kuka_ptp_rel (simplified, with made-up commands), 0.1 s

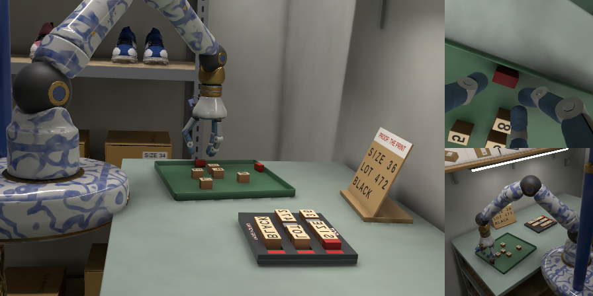R joints -45 37 -4 94 4 50 40, 434 330 53, -1 0 -100, 100 -3 -1, 28, tips 0 -43 147, 7 4 147, -13 8 147. Torso joints 537. Base. Camera 259 -1115 372, 14 97 -21, 99 -14 5

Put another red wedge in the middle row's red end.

PTP_REL {A1 -0.05, A2 0.55, A3 -0.07, A4 0.23, A5 0.15, A6 -0.79, A7 0.38}
GRIP(27.9)
